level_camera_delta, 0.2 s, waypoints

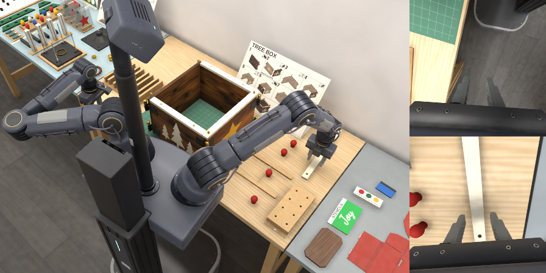R 481 1268 937, 0 100 0, 79 0 -61, 46. L -451 1149 1114, 0 100 0, -49 0 -87, 30. Base. Camera 1313, 1 77 64, 100 -1 0

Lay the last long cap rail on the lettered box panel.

R500522501500499499500 L500500500499500499500 B500500501
